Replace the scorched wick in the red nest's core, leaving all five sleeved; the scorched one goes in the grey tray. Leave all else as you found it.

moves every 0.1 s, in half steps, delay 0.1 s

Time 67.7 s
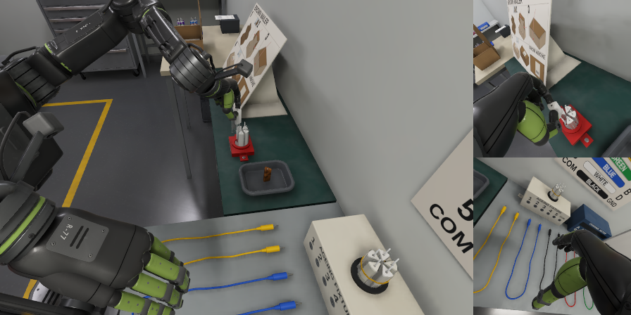C544 R470582281500600501600500491096t515488623i521606624m504606625r487607622l472604602e413561219 L502595392529596502481508402003t518467606i519441608m507457569r490459561l478460555e438540426

L498502500498494500500
L498502500498496500500
hold
hold
hold
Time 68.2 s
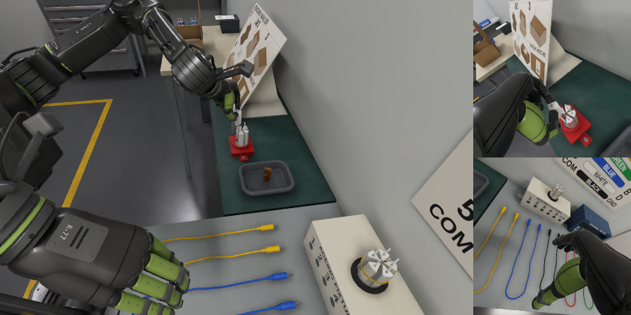C544 R470582281500600501600500491096t515488623i521606624m504606625r487607622l472604602e413561219 L502596392529596502484507402003t518467606i519441608m507457569r490459561l478460555e439540426

L497498503502500498500
hold
L496498501500500498500
hold
hold
hold
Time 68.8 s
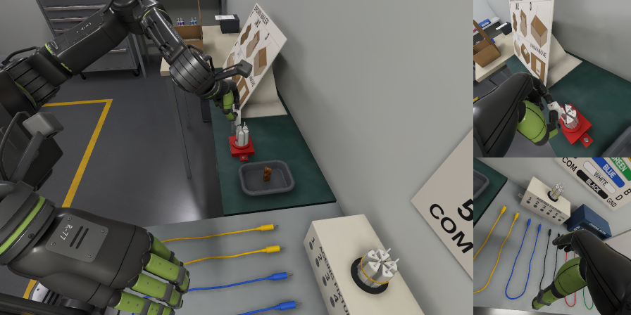C544 R470582281500600501600500491096t515488623i521606624m504606625r487607622l472604602e413561219 L502596392530595502484507402003t518467606i519441608m507457569r490459561l478460555e438540426

L500504502500502500500
L500508502
L498506500500502500500
L498500500
hold
hold
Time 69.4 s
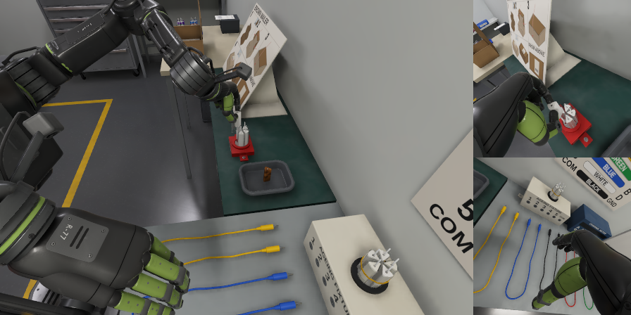C544 R470582281500600501600500491096t515488623i521606624m504606625r487607622l472604602e413561219 L502597392530595502482507402003t518467606i519441608m507457569r490459561l478460555e438541426

L498488500
L498482500
L498486500
hold
hold
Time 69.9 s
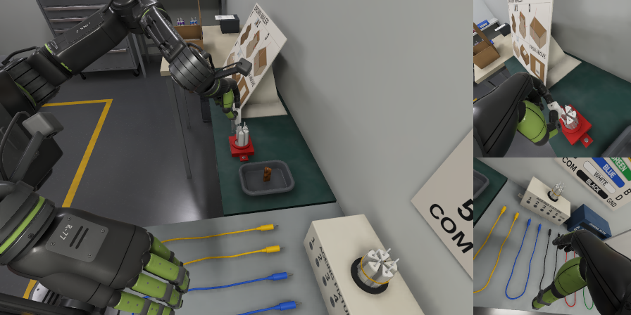C544 R470582281500600501600500491096t515488623i521606624m504606625r487607622l472604602e413561219 L502595392530595502482507402003t518467606i519441608m507457569r490459561l478460555e438540426

hold
L498500500500498500500
L498502500500496502500
L498502498500496502500
hold
Lt499499500i500504498m500500499l501500499
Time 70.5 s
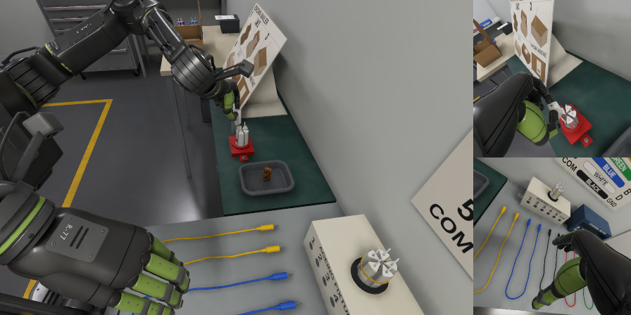C544 R470582281500600501600500491096t515488623i521606624m504606625r487607622l472604602e413561219 L502596392529596503485507401003t518467606i519441608m507457569r490459561l478460555e439541425

L498498502
hold
hold
hold
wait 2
L498498502497502497500
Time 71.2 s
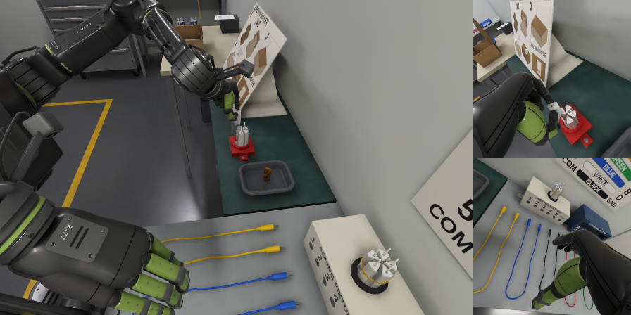C544 R470582281500600501600500491096t515488623i521606624m504606625r487607622l472604602e413561219 L502596392529596503485507401003t517468607i518442608m507457568r490459561l479460555e439541426

L498496502495504495500
L496496501495504497500
L498498500498502498500
hold
L498498500
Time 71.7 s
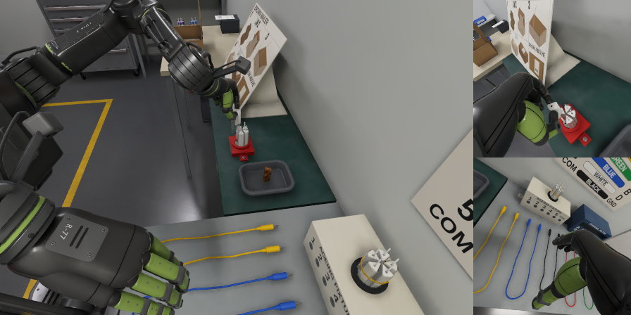C544 R470582282500600501600500491096t515488623i521606624m504606625r487607622l472604602e413561219 L502596392531595499482505402003t517468607i518442608m507457568r490459561l479460555e438541428

hold
L498500500
L498504500
L498506500
L498504500498500498500
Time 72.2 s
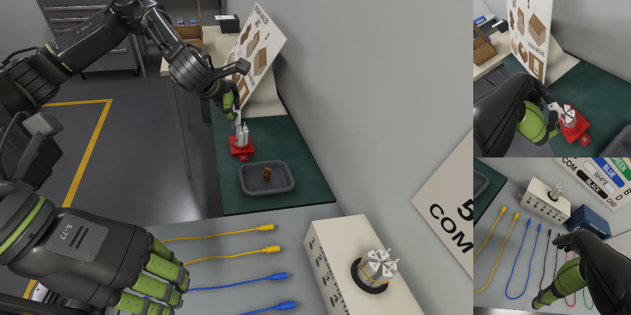C544 R470582281500600501600500491096t515488623i521606624m504606625r487607622l472604602e413561219 L502596392531595499482505402003t517468607i518442608m507457568r490459561l479460555e438541428

hold
L498498500500500500500
hold
hold
L498490500
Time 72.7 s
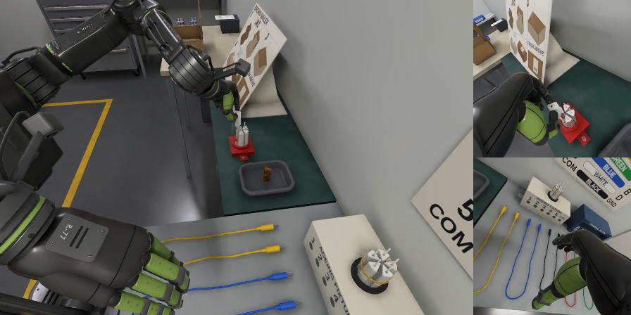C544 R470582281500600501600500491096t515488623i521606624m504606625r487607622l472604602e413561219 L502597392532595498482504402003t517468607i518442608m507457568r490459561l479460555e438542428

L498482500
hold
L498494500
hold
hold
L500502500
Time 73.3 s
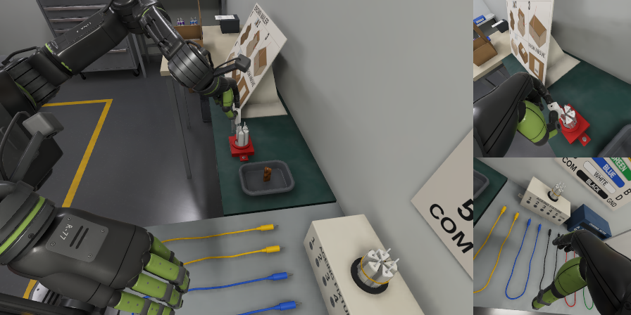C544 R470582281500600501600500491096t515488623i521606624m504606625r487607622l472604602e413561219 L502595392532595498482504402003t517468607i518442608m507457568r490459561l479460555e437541428

L500504500
hold
hold
hold
L498498502497496507500e501494494
L498498502492494512500
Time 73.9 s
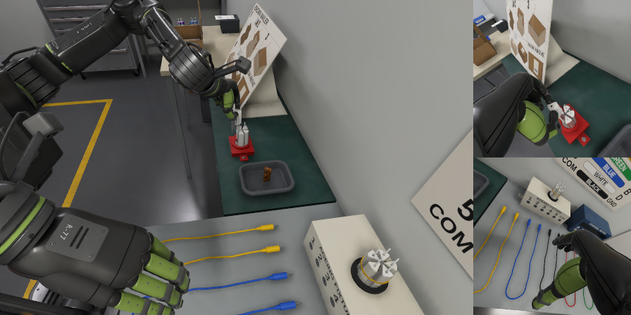C544 R470582281500600501600500491096t515488623i521606624m504606625r487607622l472604602e413561219 L502596392532595499482504402003t517468607i518442608m507457568r490459561l479460555e438541428

L498498500493494508500
L498498500
L498498500500500500500
hold
hold
L498504500505504495500
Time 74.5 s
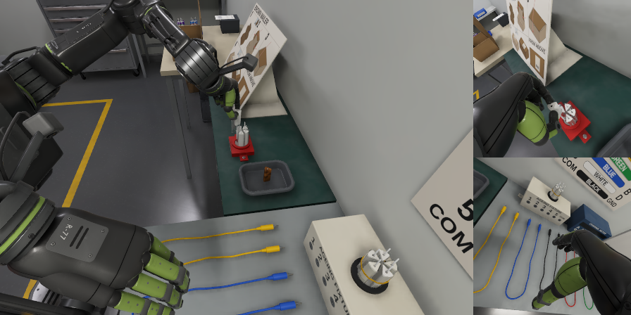C544 R470582281500600501600500491096t515488623i521606624m504606625r487607622l472604602e413561219 L502596392526596496486500401003t517468607i518442608m507457568r490459561l479460555e438541427

L496508499508508490500
L496506499504506491500
hold
hold
hold
L498488500
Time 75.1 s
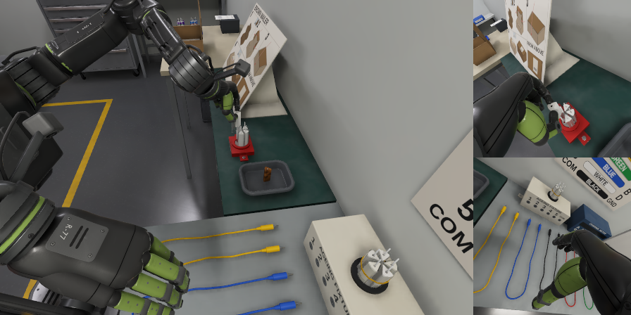C544 R470582281500600501600500491096t515488623i521606624m504606625r487607622l472604602e413561219 L502597392531595498482504402003t517468607i518442608m507457568r490459561l479460555e438541428

L498482500
L498486500
hold
L498496500
hold
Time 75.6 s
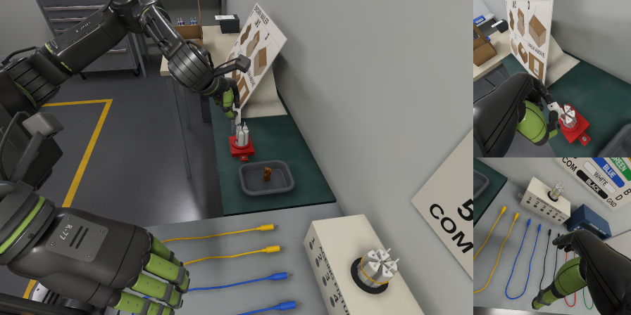C544 R470582281500600501600500491096t515488623i521606624m504606625r487607622l472604602e413561219 L502595392531595498482504402003t517468607i518442608m507457568r490459561l479460555e437540428

hold
L498498500502500500500
L498500500
L498504500t500498498i501503499
L498506500
L498506502
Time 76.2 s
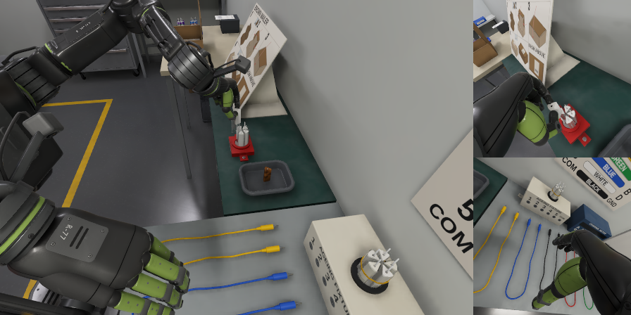C544 R470582281500600501600500491096t515488623i521606624m504606625r487607622l472604602e413561219 L502595392531595499482505402003t517467607i518442608m507457568r490459561l479460555e438541427

L498506502
L498506500
L498504500
hold
hold
